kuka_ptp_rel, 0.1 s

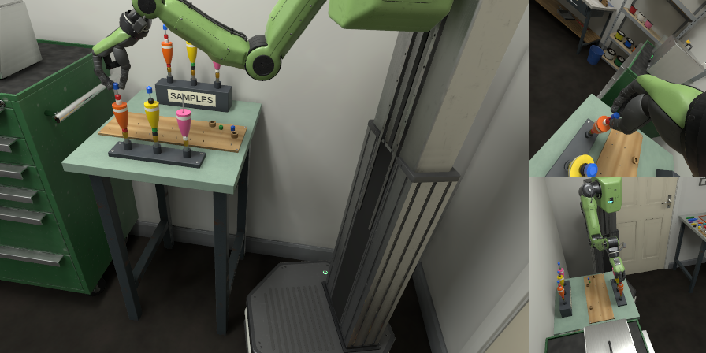R joints 24 5 98 -85 8, 596 -202 197, 0 0 -100, 99 -15 0, 11, tips 15 33 124, 24 60 125, 6 60 125, -10 41 59. Torso joints 852. Base. Camera 360 676 548, -14 -80 -59, -99 13 7

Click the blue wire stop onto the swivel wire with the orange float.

GRIP(18.0)
SET_ring({ring_x 0.0, ring_y -0.5, ring_z 1.6})
